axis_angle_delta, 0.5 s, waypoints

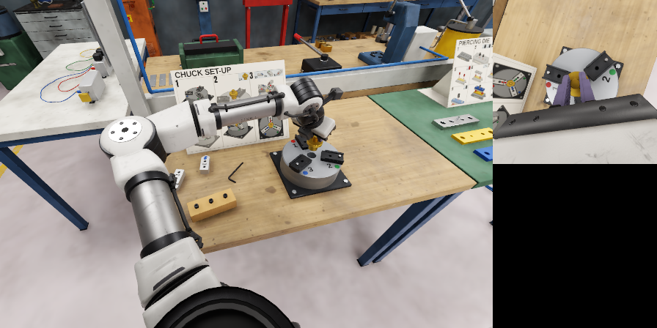R 713 -363 153, 30 -50 -81, -86 -50 -1, 17. Base. Head -14 46. Camera 249 -19 577, 67 -17 -72, -24 -97 0

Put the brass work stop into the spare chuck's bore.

position: 0.0 -0.2 -0.8; rotation: -0.90 -0.02 0.43 0.3; gripper: 0.0
base: 0.0 0.0 0.0
head: -0.2 0.0
